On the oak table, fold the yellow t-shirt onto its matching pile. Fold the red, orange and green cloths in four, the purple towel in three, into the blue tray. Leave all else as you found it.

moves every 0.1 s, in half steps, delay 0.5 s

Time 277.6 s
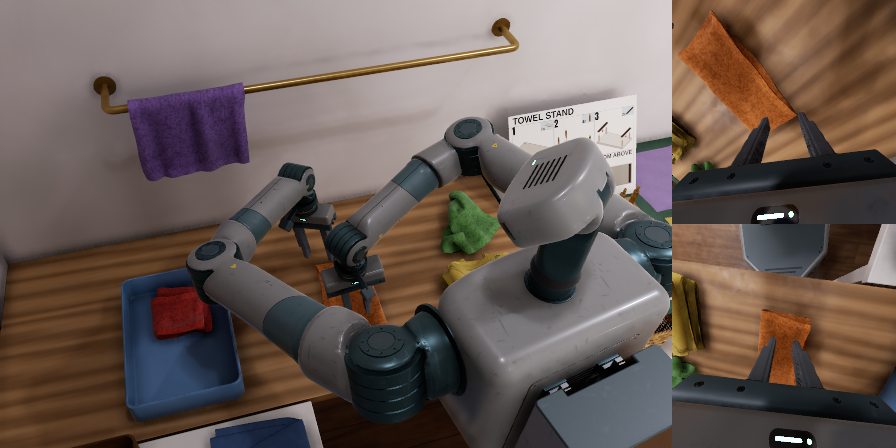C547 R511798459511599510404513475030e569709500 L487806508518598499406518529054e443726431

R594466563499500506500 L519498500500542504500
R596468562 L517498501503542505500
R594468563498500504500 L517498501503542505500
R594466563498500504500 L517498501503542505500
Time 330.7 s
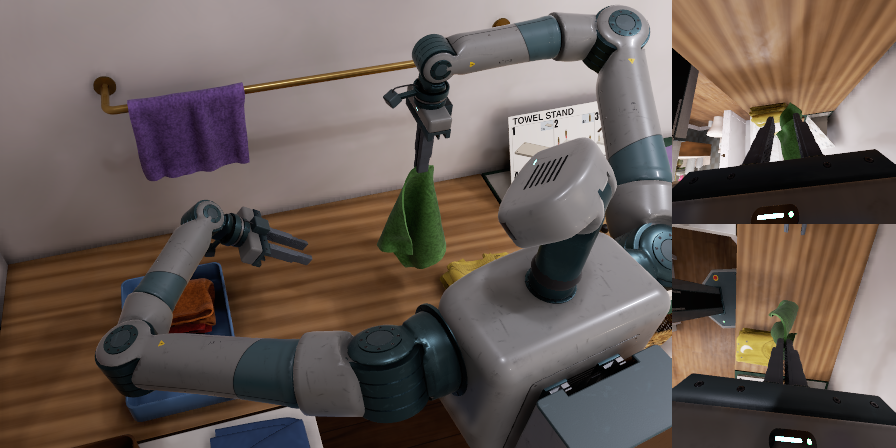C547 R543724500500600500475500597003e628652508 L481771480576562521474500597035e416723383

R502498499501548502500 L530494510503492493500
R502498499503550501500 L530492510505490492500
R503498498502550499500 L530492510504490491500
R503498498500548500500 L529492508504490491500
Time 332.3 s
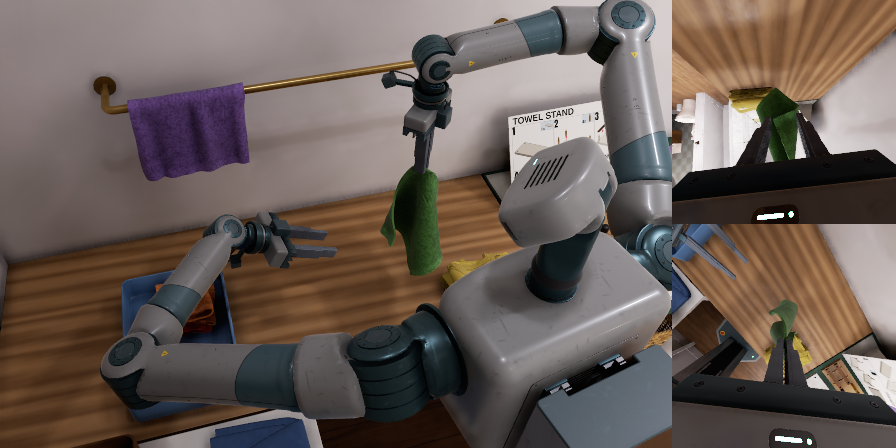C547 R543724500501600500554500584003e627646506 L494769486579549536459500591046e417728380

R503498498500548500500 L531492511504490495500e505510508
R503498498500548500500 L531494511504492495500e505510508
R503498498500548500500 L532496513503490493500e506512510
R502498499500550500500 L532496513503490493500e506510510
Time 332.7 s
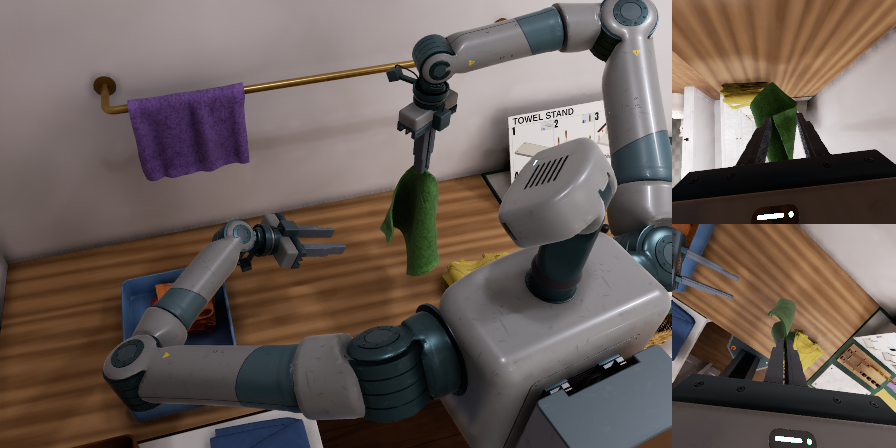C547 R543724500500600500574500567003e627644504 L499768488579546541454500589046e417730380

R502498499500550500500 L531494511503490493500
R502498499500550500500 L531494511504490495500
R503498498501546502500 L528494511504492495500
R503498498500534500500 L523494507504494495500
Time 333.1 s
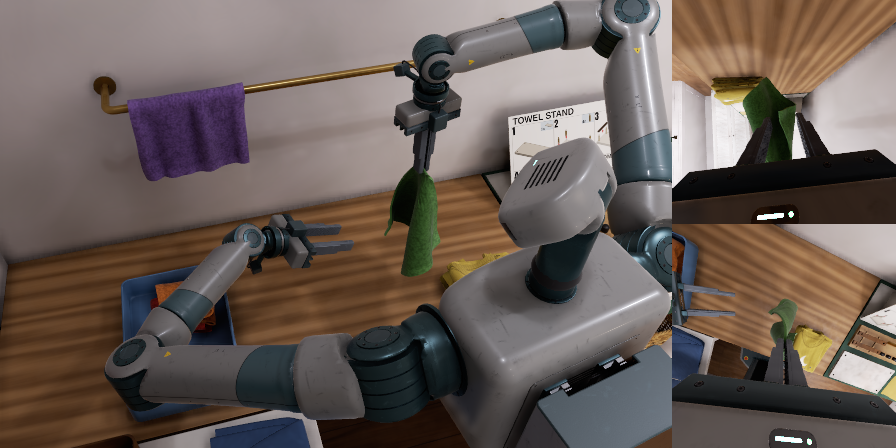C547 R543724500501600500589500545003e627641503 L503767490578543546449500586046e418731380

L514496503
hold
hold
hold
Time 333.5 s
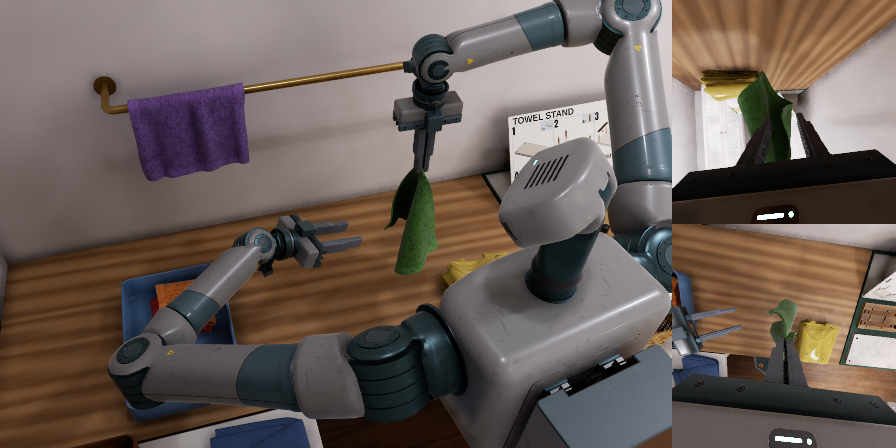C547 R543724500501600500598500519003e626639502 L508767492577539551445500583046e418732382

hold
hold
hold
R503498498
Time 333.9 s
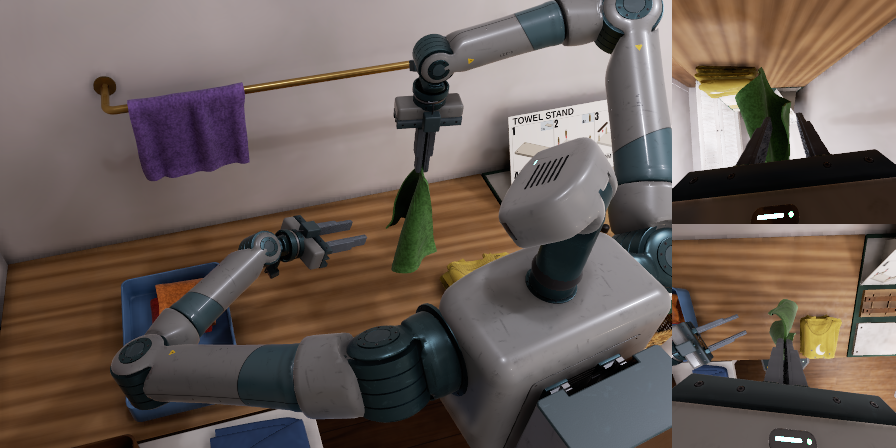C547 R543724500501600499600499508003e626637501 L510767493576537553443500582046e419733382

hold
hold
R503498498
hold
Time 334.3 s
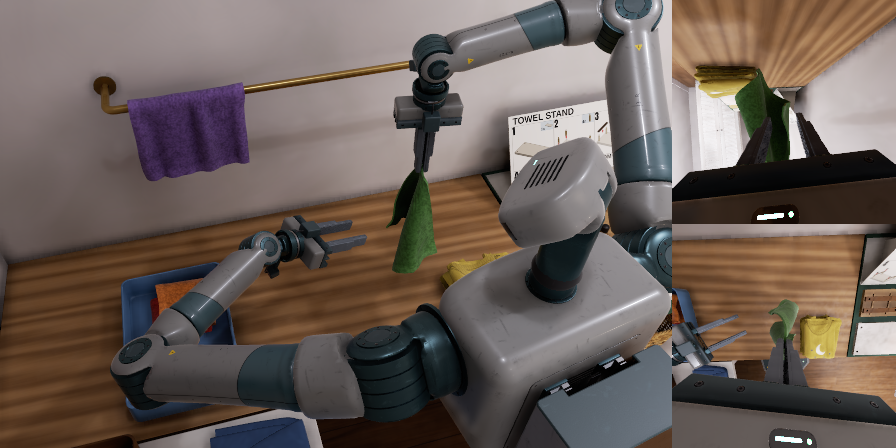C547 R543724500501600499600499508003e626637501 L510767493576537553443500582046e419733382

hold
hold
hold
hold
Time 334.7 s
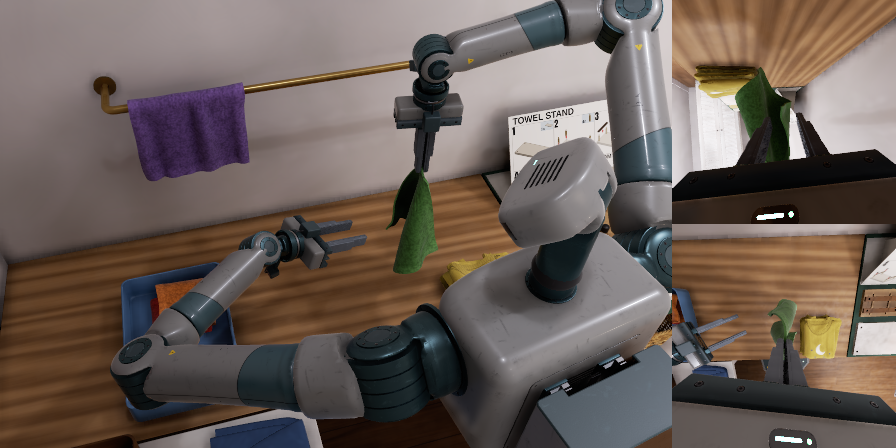C547 R543724500501600499600499508003e626637501 L510767493576537553443500582046e419733382

hold
hold
hold
hold
hold
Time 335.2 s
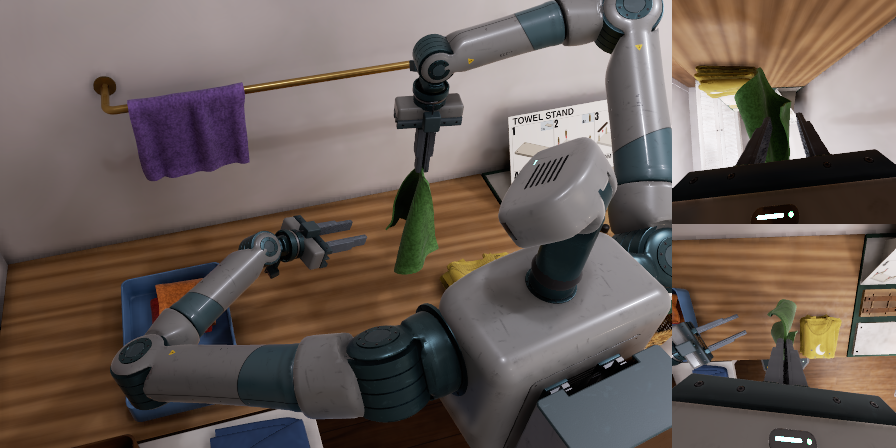C547 R543724500501600499600499508003e626637501 L510767493576537553443500582046e419733382

hold
hold
hold
hold
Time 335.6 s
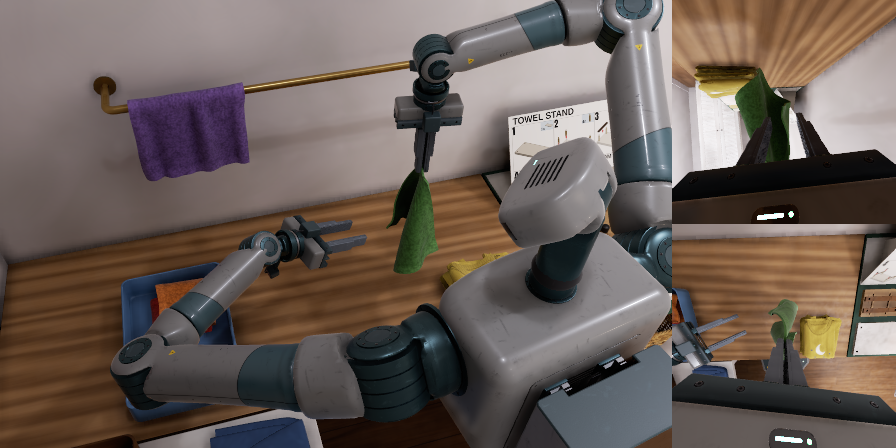C547 R543724500501600499600499508003e626637501 L510767493576537553443500582046e419733382

L521502510
L541508524
L556512536
L562514541e524506568
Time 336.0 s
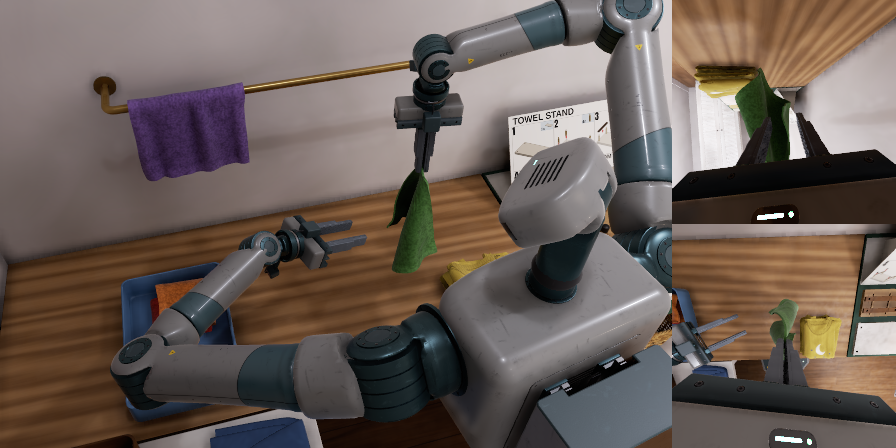C547 R543724500501600499600499508003e626637501 L510767493576537553443500582046e419733382

L563516540
L563514540
R503498498 L563516540
L563514540
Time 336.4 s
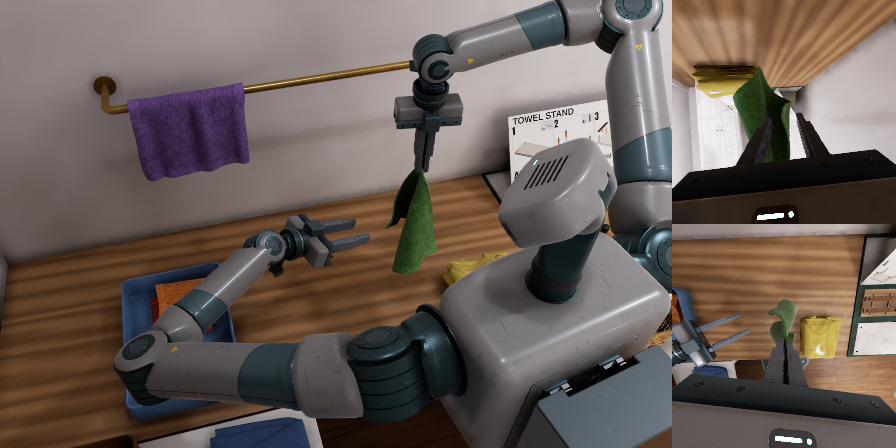C547 R543724500501600499600499508003e626637501 L513767495576537553443500582046e420734384

L565514539
L561514537
L545508526
L526504514
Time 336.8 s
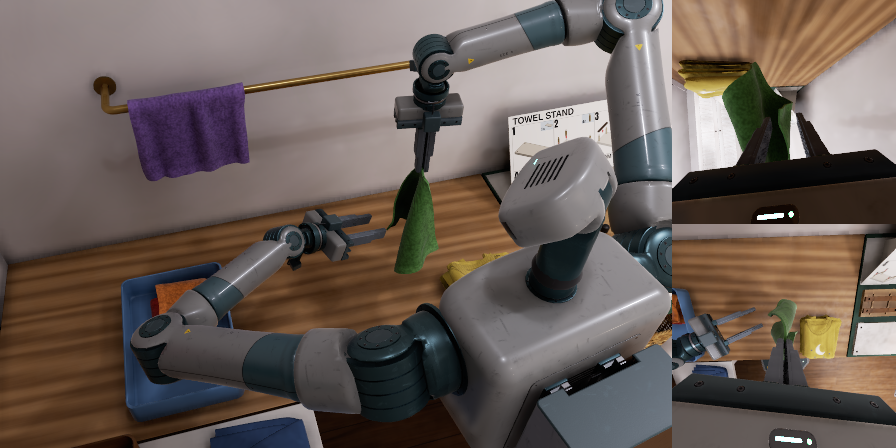C547 R543724500501600499600499508003e626637501 L523770502576537553443500582046e424735395

hold
hold
hold
hold
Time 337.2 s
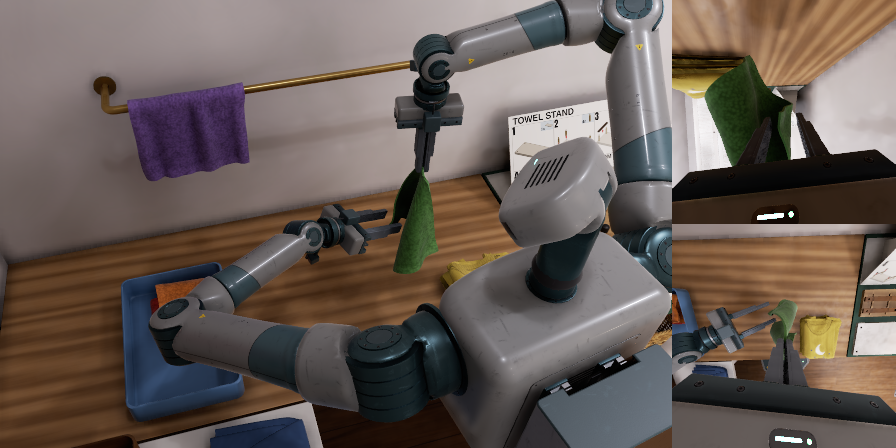C547 R543724500501600499600499508003e626637501 L532773508576537553443500582046e429737405

hold
hold
L503498498500500500492
hold
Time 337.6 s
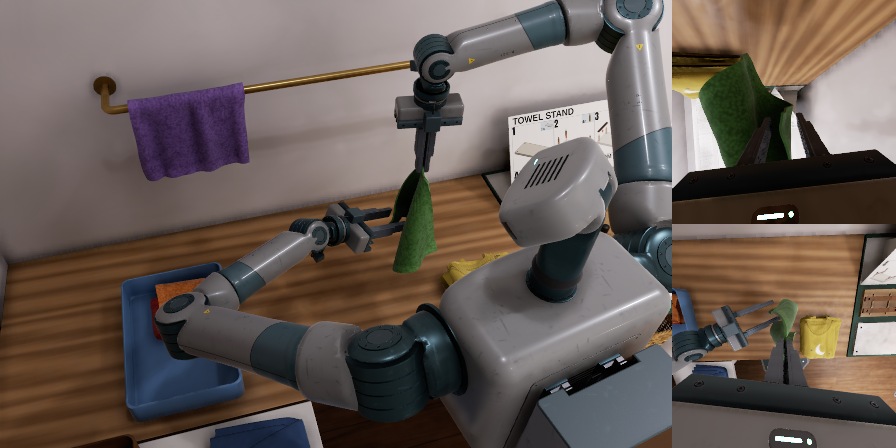C547 R543724500501600499600499508003e626637501 L534773510576537553443500582046e431737408

L502498496500500500492
L501498497
L501498497500500500492
hold
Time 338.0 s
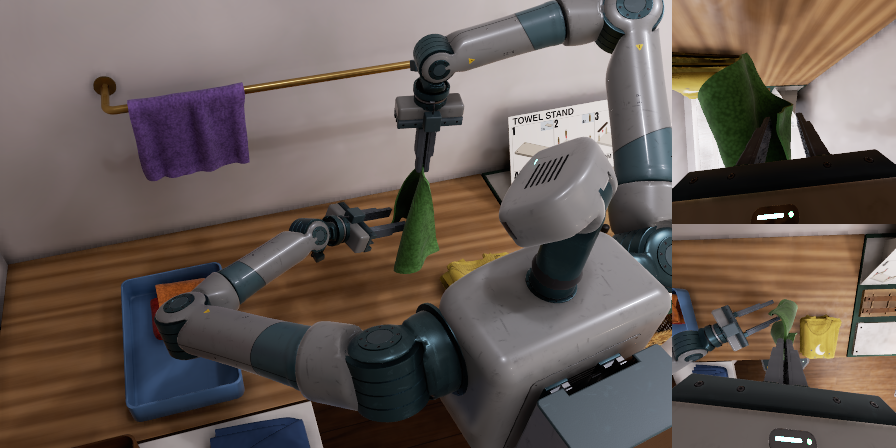C547 R543724500501600499600499508003e626637501 L534773510576537553443500582043e431737408

L502498499501500502492
hold
L503496498500500500494
hold
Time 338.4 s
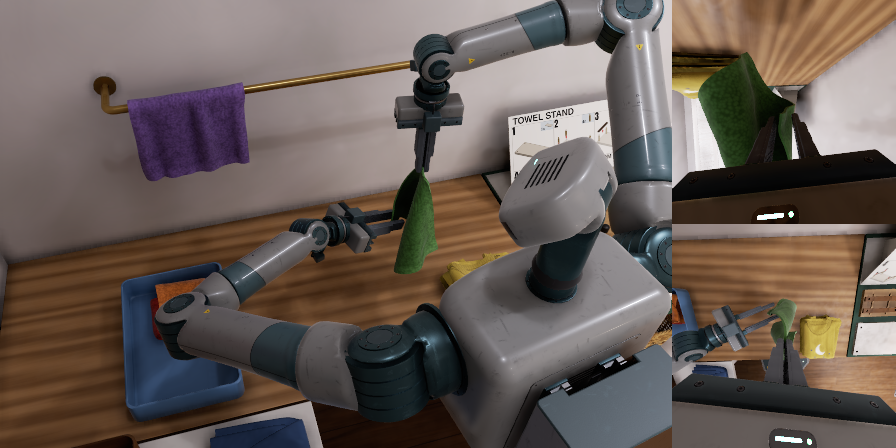C547 R543724500501600499600499508003e626637501 L534773510576537553443500582022e431737408

L503498498500500500497
hold
hold
hold
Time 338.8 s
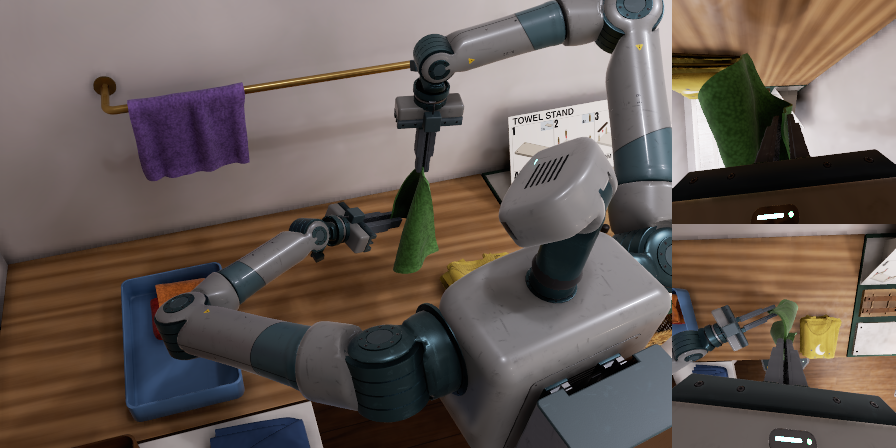C547 R543724500501600499600499508003e626637501 L534773510576537553443500582005e431737408

hold
hold
hold
hold
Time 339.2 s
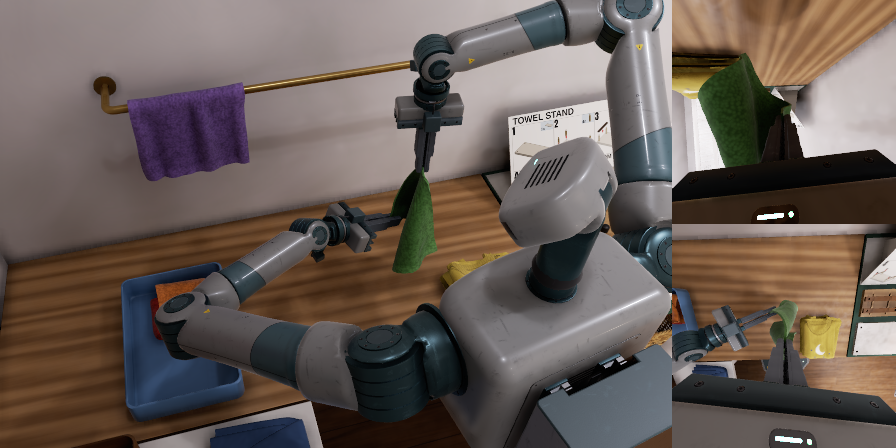C547 R543724500501600499600499508003e626637501 L534773510576537553443500582003e431737408

hold
hold
hold
hold
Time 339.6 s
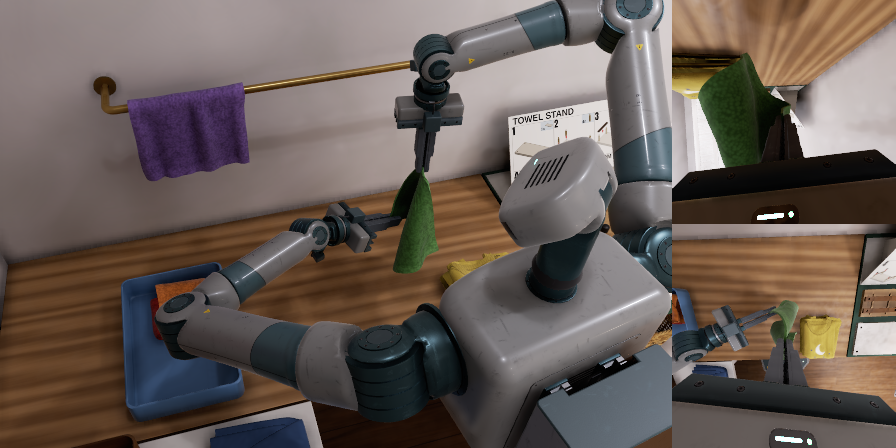C547 R543724500501600499600499508003e626637501 L534773510576537553443500582003e431737408

R501500494501488502500 L483494487496502505500e488482496
R500500493501476502500 L463490476495506510500e478470488
R499502491500466500500 L448488467491510515500
R498502489500462500500 L443488463489512516500
R498502489500458500500 L442486464489512516500
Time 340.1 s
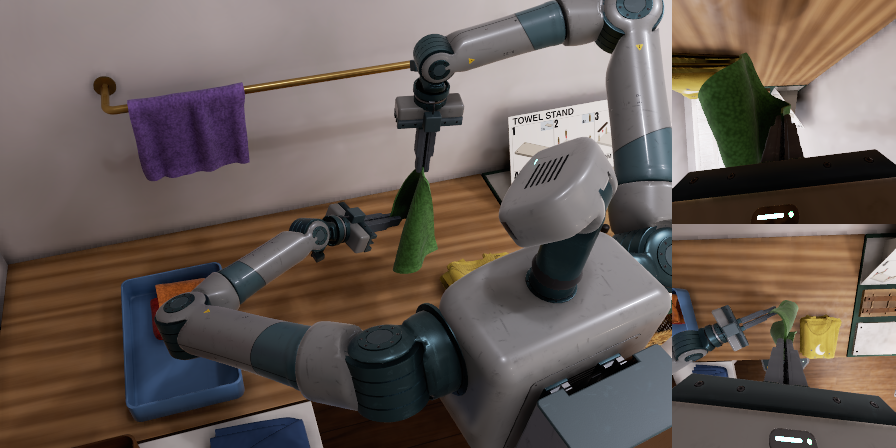C547 R543724500501600499600499508003e626637501 L534773510576537553443500582003e431737408

R499502491500458500500 L442486464489512516500
R499502491501456502500 L446484463489512516500
R500504488499458503500 L450484465490512518500
R499504487500458504500 L455482467490510518500
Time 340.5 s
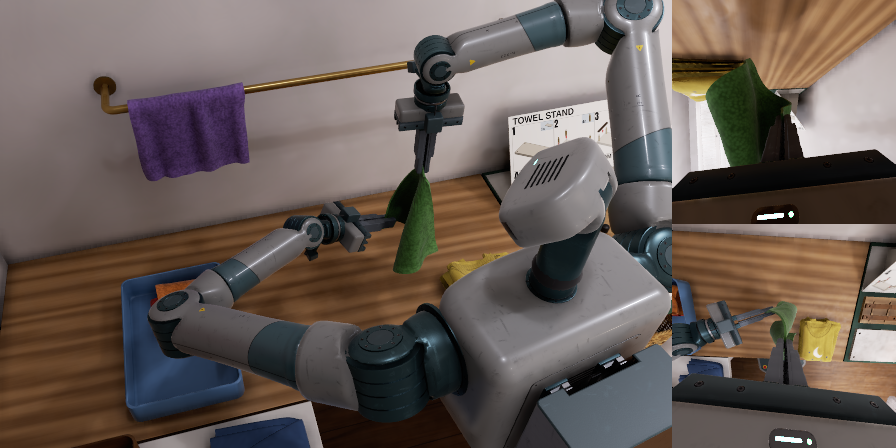C547 R543724499500600500598500518003e627638501 L530773507576542550445499583003e428733406

R498504485500458504500 L457480466490510518500e483450496
R498504485500456504500 L460480466490510518500
R498504485500456504500 L460480466491510520500
R498506485500458504500 L458480467491510520500
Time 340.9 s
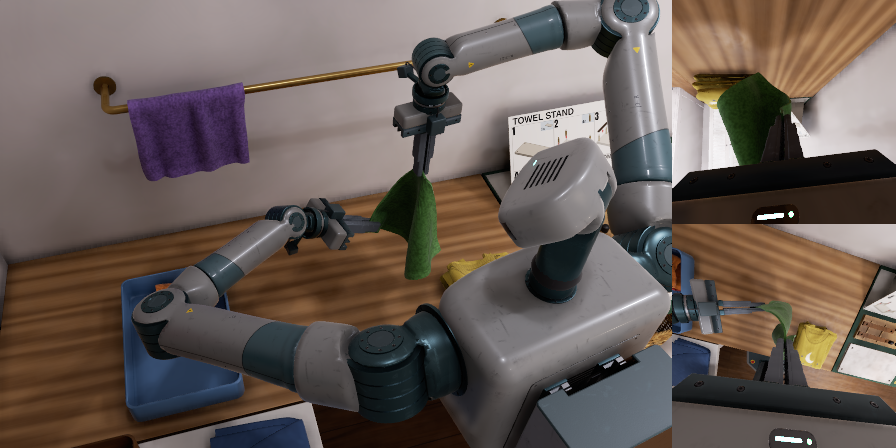C547 R543725498500600500593500537003e626641503 L521771503575550544450500586003e424727402

R499506487500458504500e501516509 L460478466491510520500
R498506485499458506500e501516509 L460478466491510520500
R498506485499458506500 L461478465491510520500
R497510483502458506500 L464476466491508520500
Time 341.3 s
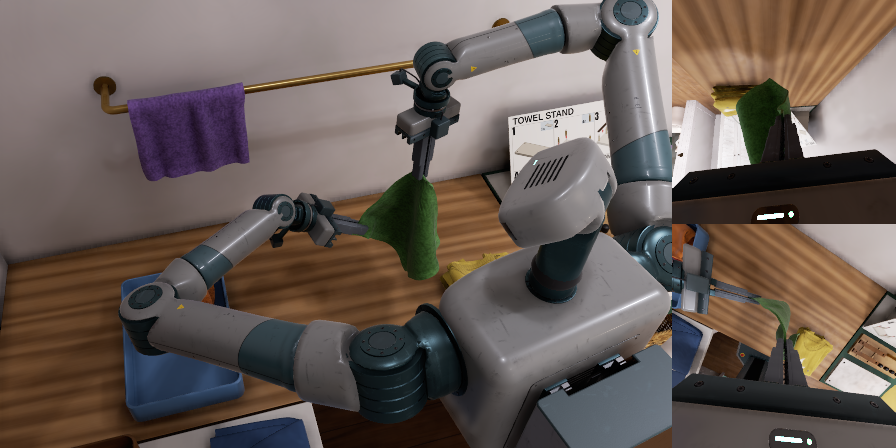C547 R542726496498600500580501560003e627643504 L513768497571560536455500589003e420720400

R495512482502458506500 L468476464491508520500
R495512482503458508500 L469474463491508520500
R494512483503458508500 L467476462492510521500
R494512483503458508500 L467476462492510521500
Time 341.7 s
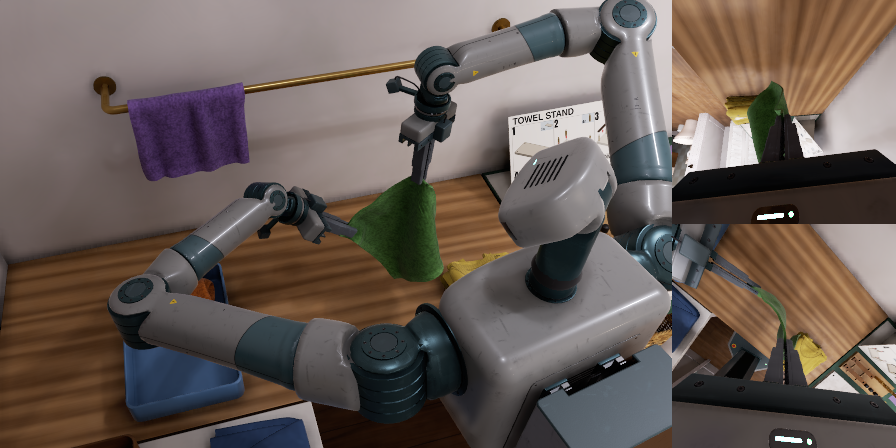C547 R541727494496600499566503575003e628646505 L507765492567568531459499591003e418713399

R495514482502458506500 L467476462492508521500
R494516480502458506500 L468474461491508523500
R494518480503458508500 L468472461491508523500
R493524478503460508500 L469470458490508525500e499450506
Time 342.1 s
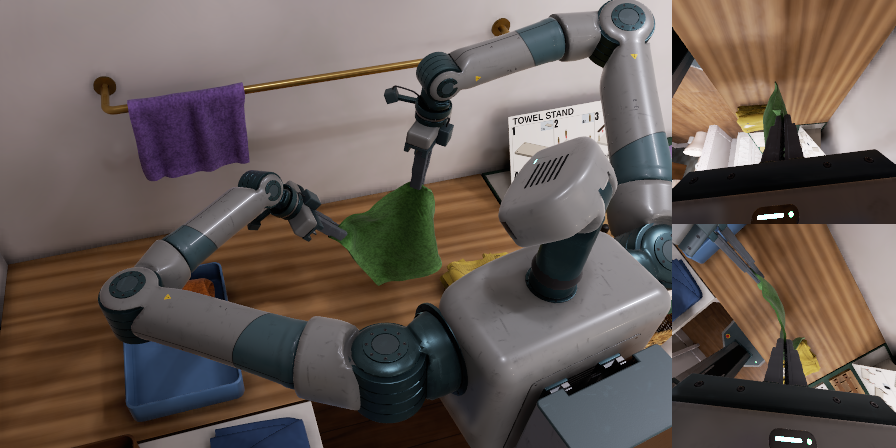C547 R540729492493600499544504590003e628648507 L500761486559577524463499593003e417706397

R492528477504460510500e496528509 L468470456491508527500
R491532475504460510500e495528510 L468468456490508530500
R492534472504460510500 L467468455491508531500
R493544467503462508500 L470474453490506532500
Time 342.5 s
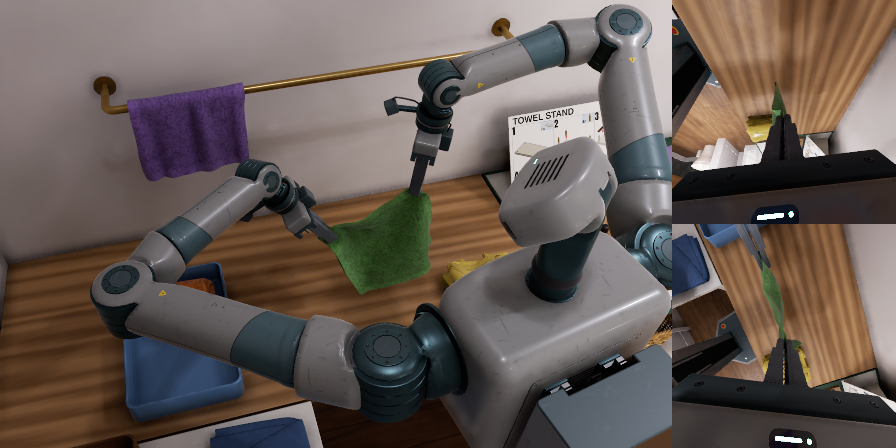C547 R539731490490599498525504597003e629652508 L495758481552583519467499594003e416700396

R494552461503468508500 L472480449490504532500
R494560454503472508500 L476486447491504531500
R495562451501476509500 L480488446492502529500
R499546461 L486492459492502521500
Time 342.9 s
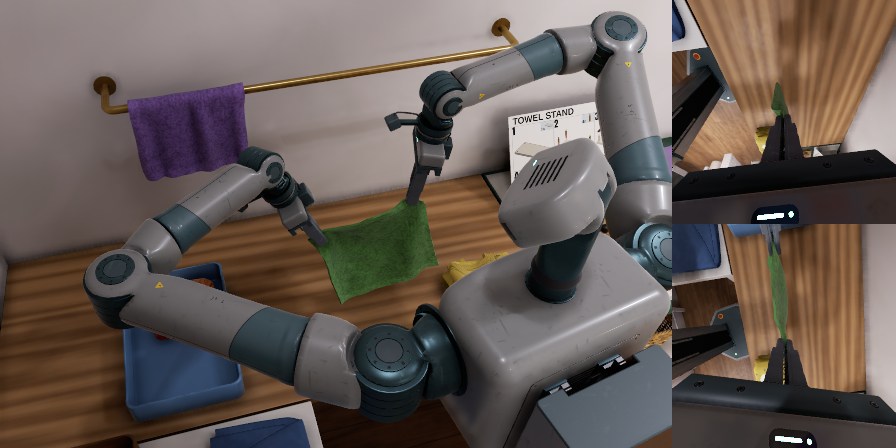C547 R538735486486599497500503600003e628656510 L489753474539591512471500596003e415692396

R501526476500492504500
L498496489497500507500
L501498497499500503500
hold
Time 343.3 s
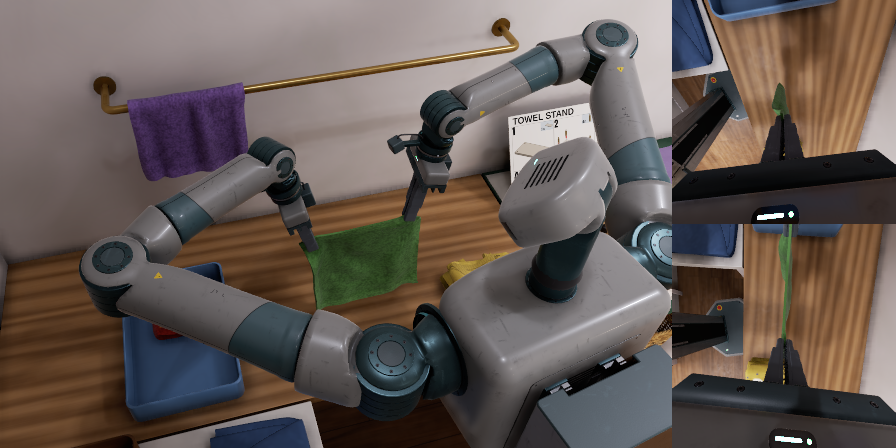C547 R536744480483598496482501598003e626662512 L484750467523597507474499597003e416685396

hold
hold
hold
hold
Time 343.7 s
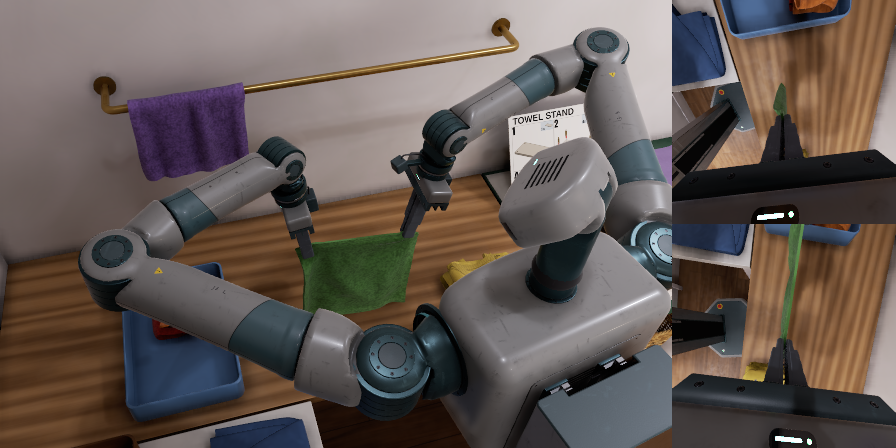C547 R535749476480598495475500597003e625666513 L482749462514599503474500597003e416683397

hold
hold
hold
hold
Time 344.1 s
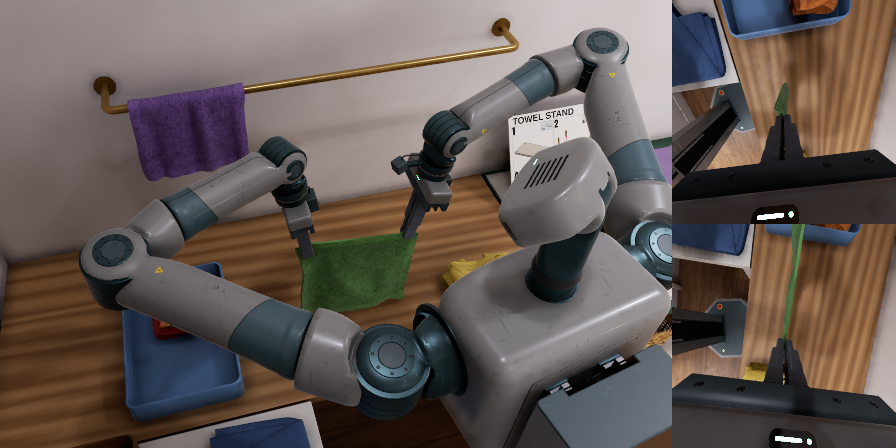C547 R535750476480598495475500597003e625666513 L482749462513599504474500597003e416683397

hold
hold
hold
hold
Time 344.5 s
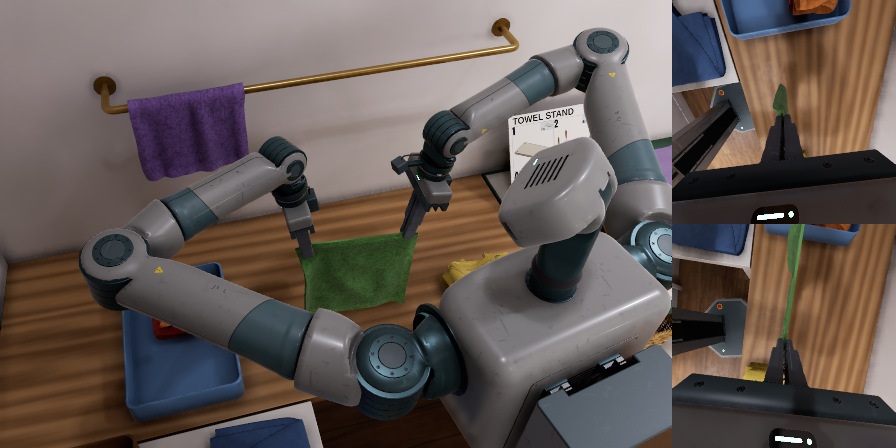C547 R535750476480598495475500597003e625666513 L482749462513599504474500597003e416683397

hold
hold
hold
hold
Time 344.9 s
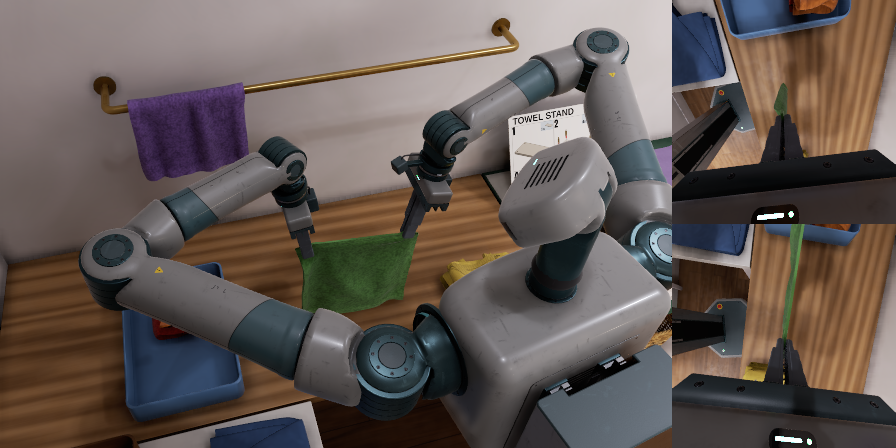C547 R535750476480598495475500597003e625666513 L482749462513599504474500597003e416683397

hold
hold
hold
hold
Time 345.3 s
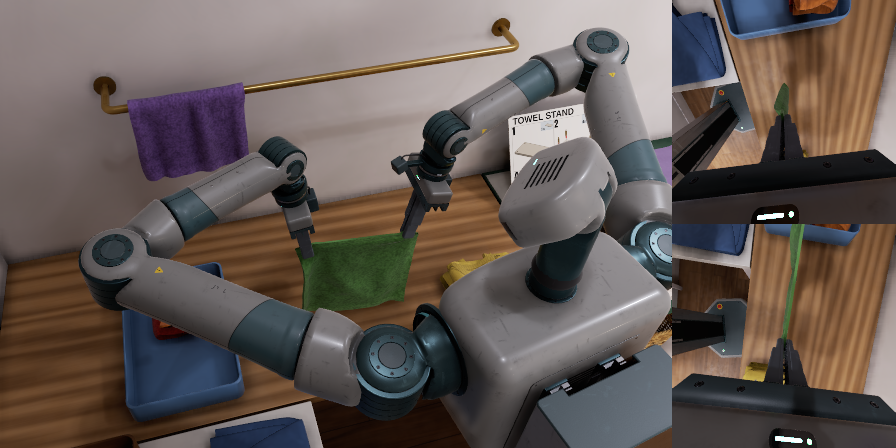C547 R535750476480598495475500597003e625666513 L482749462513599504474500597003e416683397

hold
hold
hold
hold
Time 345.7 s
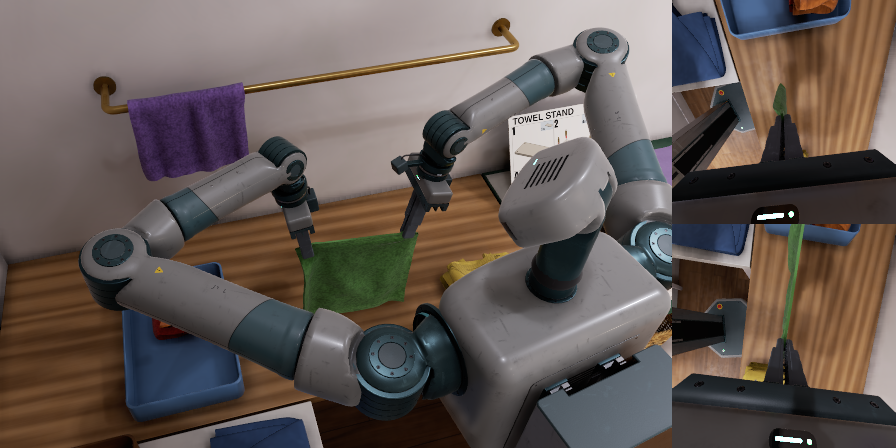C547 R535750476480598495475500597003e625666513 L482749462513599504474500597003e416683397

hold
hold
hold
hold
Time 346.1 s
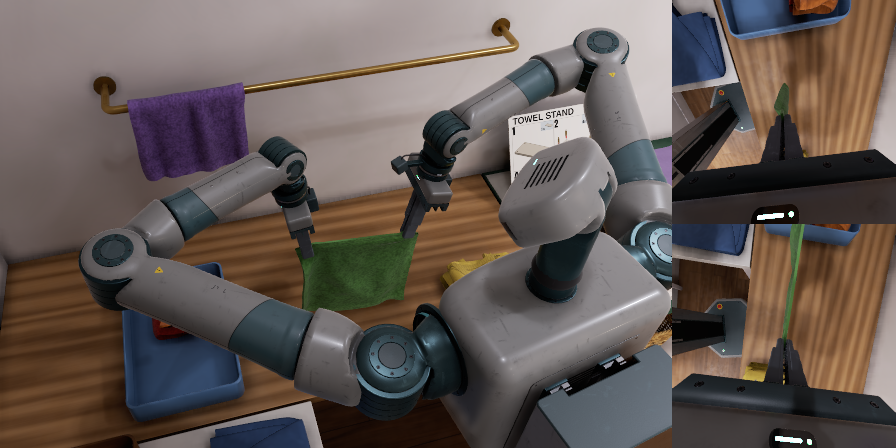C547 R535750476480598495475500597003e625666513 L482749462513599504474500597003e416683397

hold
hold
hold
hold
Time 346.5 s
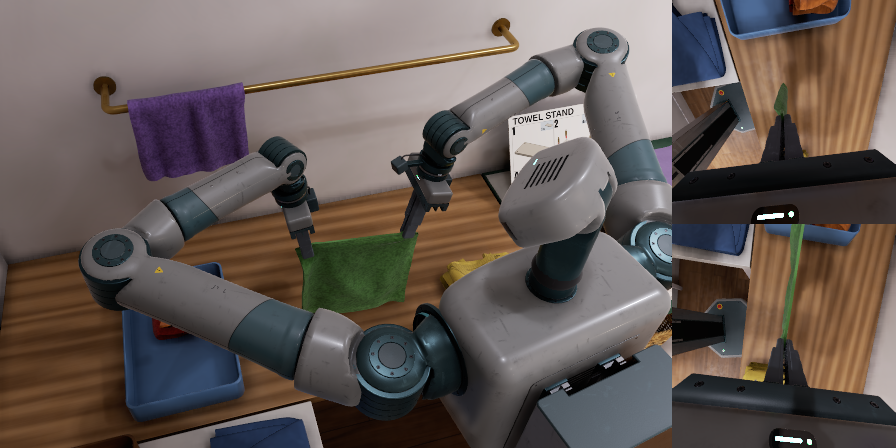C547 R535750476480598495475500597003e625666513 L482749462513599504474500597003e416683397

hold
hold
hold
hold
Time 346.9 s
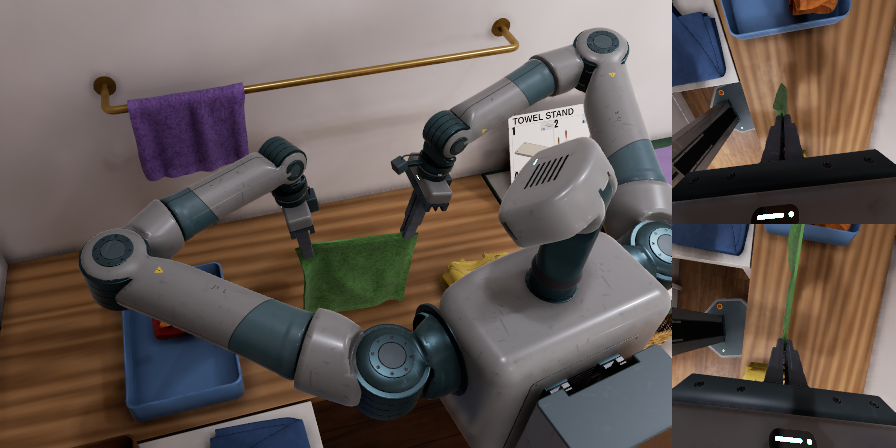C547 R535750476480598495475500597003e625666513 L482749462513599504474500597003e416683397

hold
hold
R503522501 L502522499
R500546504e490526506 L501546502
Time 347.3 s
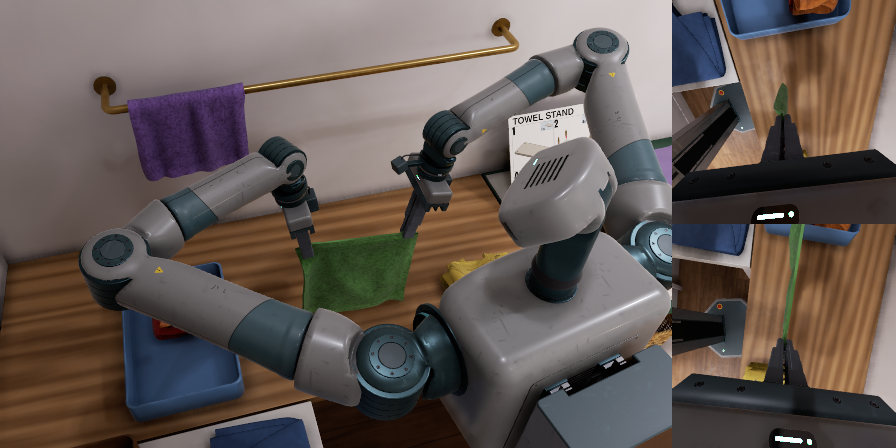C547 R535750476480598495475500597003e625666513 L482749462513599504474500597003e416683397

R500566512 L499564510
R497570521 L496570519
R494568532 L491568531
R492562540 L490562540
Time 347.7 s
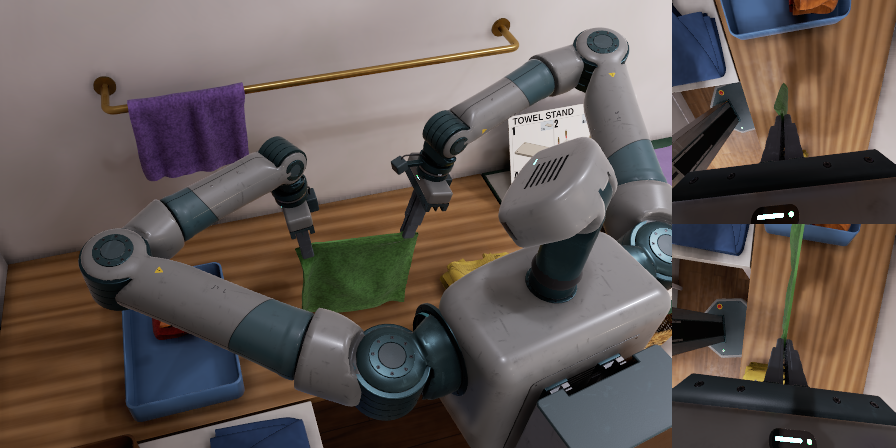C547 R535750476480598495475500597003e625666513 L482750462513599504474500597003e416683397

R490558549 L488556548
R491554553 L488552552
R489554557 L486552553
R489554557e493538504 L486552553
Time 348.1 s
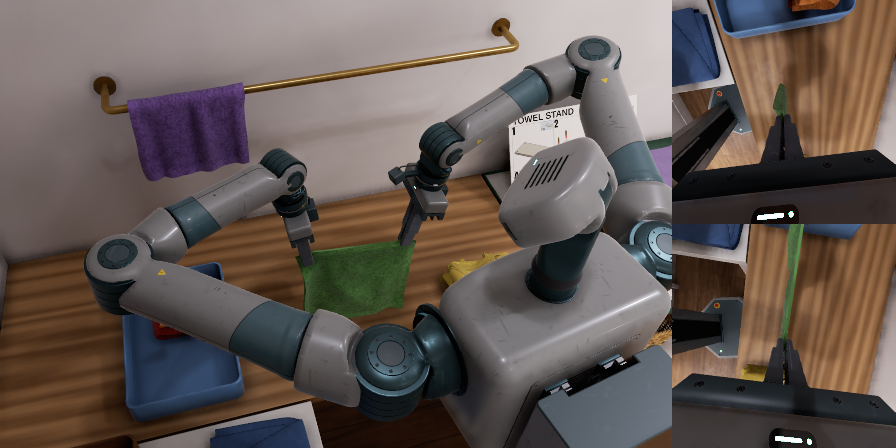C547 R535759478480598494475500597003e624671514 L482759464514599503474500597003e416687398

R489552557e492532503 L486552553
R487550558 L486550556e520522539
R487548558 L485548559
R486546561 L484544560
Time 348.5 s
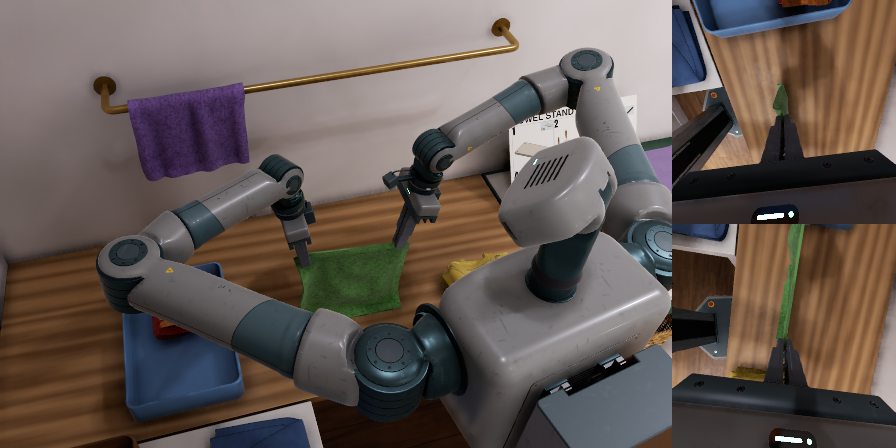C547 R533769486480598494475500597003e624678516 L480768472514599503474500597003e418693402

R486546561 L485544562
R486544563 L484544560
R486544563 L484542560
R486544563 L485542559
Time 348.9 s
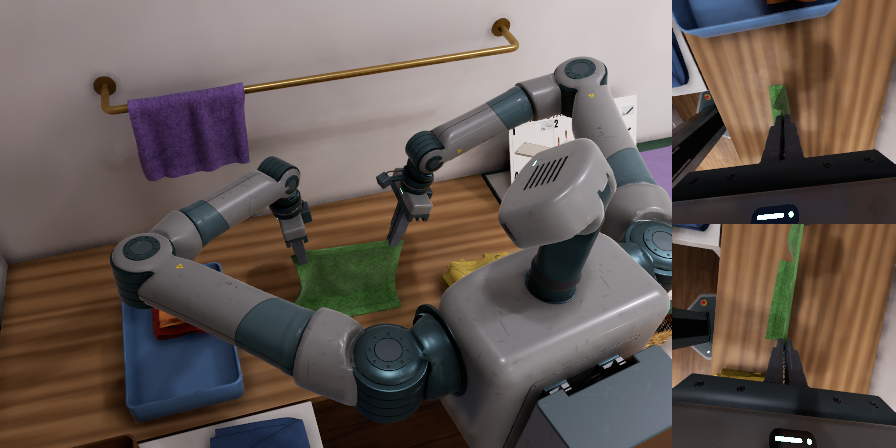C547 R530777495480598494475500597003e623684516 L478777480514599503474501597003e421698408

R486544561 L485542562
R487542558e475530497 L487540558
R492530543e480524498 L489530542
R496518524e483512499
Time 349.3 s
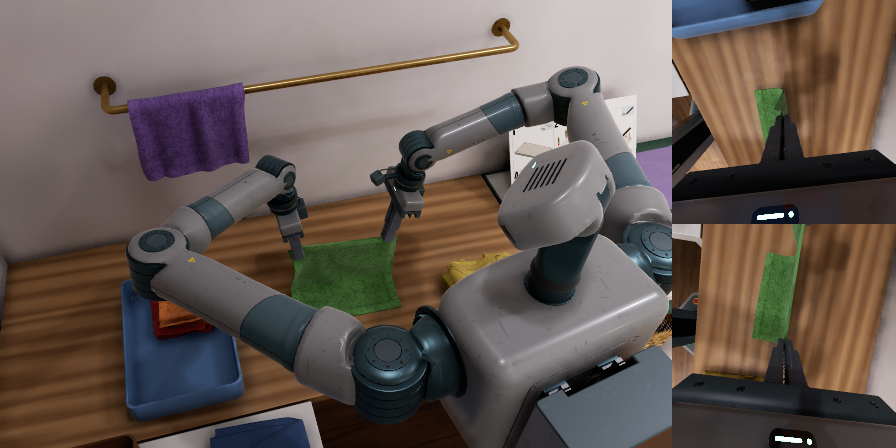C547 R528784503480598494475501597003e622689516 L475784489514599503474501597003e424701414

Re490510499
hold
hold
hold
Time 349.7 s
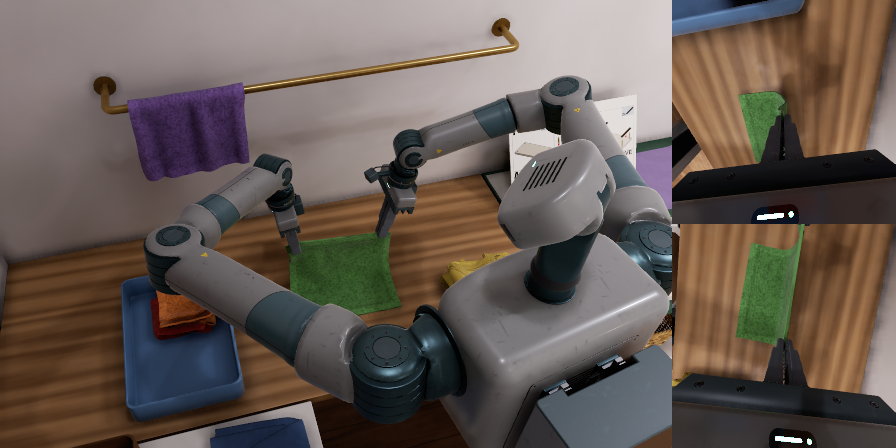C547 R525791514480598494475501597003e619695516 L472791500514599503474501597003e429706421

hold
hold
R506500480503500501500 L505500482503502501500
R513502461508502502500 L510502468508504502500
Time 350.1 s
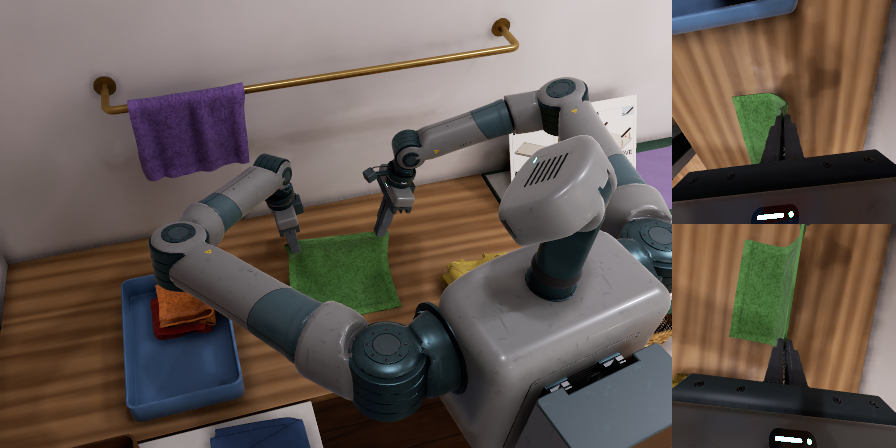C547 R525793516480598495475500597003e618696516 L472793502513599504474500597003e431706423

R516508447511502502500 L512508455511504502500
R518514442514504503500 L512514452514504503500
R518520442515504502500 L512518452514504503500
R518524442517504504500 L511522453517504504500
